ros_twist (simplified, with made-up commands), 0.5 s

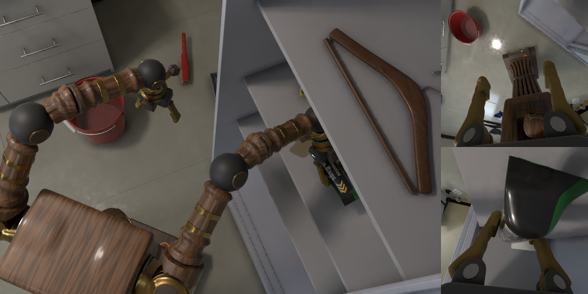R 502 -539 961, -33 -53 -78, 80 -59 6, 48. L 467 -5 1027, 0 0 -100, 0 -100 0, 100. Camera -15 -337 2291, 33 9 -94, 37 -93 4

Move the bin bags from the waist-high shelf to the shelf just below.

right_twist: {linear: {x: -0.099, y: 0.086, z: 0.014}, angular: {x: 0.06, y: 0.05, z: 0.00}}
right_gripper: {position: 0.037}
left_twist: {linear: {x: 0.000, y: 0.000, z: 0.000}, angular: {x: 0.00, y: 0.00, z: 0.00}}
left_gripper: {position: 0.100}
